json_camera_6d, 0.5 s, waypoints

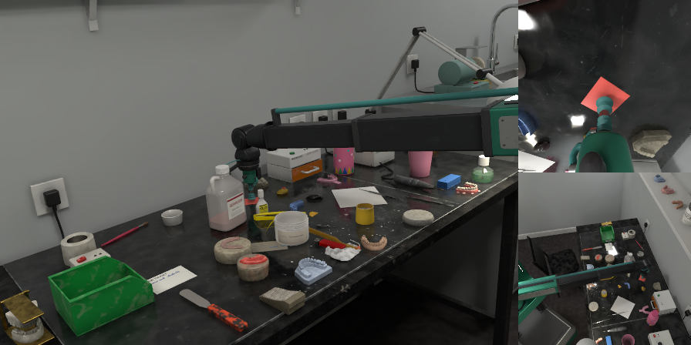R -22 79 1440, 9 95 30, -82 -10 56, 0. Camera 519, -8 -95 -30
{"arm": {"position": [-0.022, 0.079, 1.440], "rotation": [-0.561, 0.298, -0.772, -0.823, -0.100, 0.560], "gripper": 0.000}}

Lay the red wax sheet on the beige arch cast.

{"arm": {"position": [-0.022, 0.088, 1.442], "rotation": [-0.561, 0.298, -0.772, -0.823, -0.101, 0.559], "gripper": 0.000}}
